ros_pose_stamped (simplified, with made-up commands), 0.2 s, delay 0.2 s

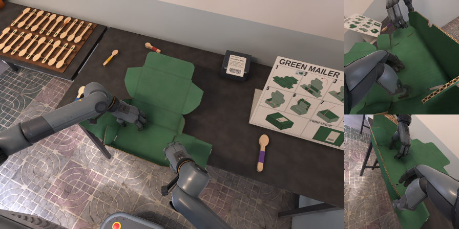R 441 -111 832, 6 5 -100, 76 65 7, 51, tips 17 13 123, 27 80 125, 6 80 124, -16 80 121. L 541 103 799, 2 0 -100, -17 99 0, 50, tips 16 -13 124, 27 -80 125, 6 -80 124, -16 -80 121. Base. Camera 210 -183 1659, 45 15 -88, 32 -95 0
right_pose: {position: {x: 0.4409, y: -0.1105, z: 0.8324}, orientation: {x: 0.420, y: 0.907, z: 0.033, w: 0.016}}
right_gripper: {position: 0.0509}
right_thumb: {thumb_x: 0.0167, thumb_y: 0.0126, thumb_z: 0.1234}
right_index: {index_x: 0.0265, index_y: 0.0799, index_z: 0.1249}
right_middle: {middle_x: 0.0056, middle_y: 0.0802, middle_z: 0.1243}
right_ring: {ring_x: -0.0156, ring_y: 0.0804, ring_z: 0.1211}
left_pose: {position: {x: 0.5409, y: 0.1033, z: 0.7992}, orientation: {x: -0.083, y: 0.996, z: -0.002, w: 0.011}}
left_gripper: {position: 0.0500}
left_thumb: {thumb_x: 0.0164, thumb_y: -0.0134, thumb_z: 0.1238}
left_index: {index_x: 0.0265, index_y: -0.0796, index_z: 0.1249}
left_middle: {middle_x: 0.0056, middle_y: -0.0803, middle_z: 0.1245}
left_ring: {ring_x: -0.0156, ring_y: -0.0802, ring_z: 0.1210}
base: {forward: 0.0000, left: 0.0000, turn_left: 0.000}

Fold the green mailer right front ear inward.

right_pose: {position: {x: 0.4561, y: -0.0949, z: 0.8401}, orientation: {x: 0.282, y: 0.959, z: 0.020, w: 0.006}}
right_gripper: {position: 0.0494}
right_thumb: {thumb_x: 0.0166, thumb_y: 0.0137, thumb_z: 0.1234}
right_index: {index_x: 0.0266, index_y: 0.0803, index_z: 0.1249}
right_middle: {middle_x: 0.0056, middle_y: 0.0798, middle_z: 0.1243}
right_ring: {ring_x: -0.0159, ring_y: 0.0800, ring_z: 0.1211}
left_pose: {position: {x: 0.5402, y: 0.1058, z: 0.7884}, orientation: {x: -0.083, y: 0.997, z: -0.003, w: 0.008}}
left_gripper: {position: 0.0468}
left_thumb: {thumb_x: 0.0163, thumb_y: -0.0163, thumb_z: 0.1239}
left_index: {index_x: 0.0265, index_y: -0.0804, index_z: 0.1250}
left_middle: {middle_x: 0.0056, middle_y: -0.0806, middle_z: 0.1246}
left_ring: {ring_x: -0.0158, ring_y: -0.0803, ring_z: 0.1209}
base: {forward: 0.0001, left: 0.0000, turn_left: 0.000}
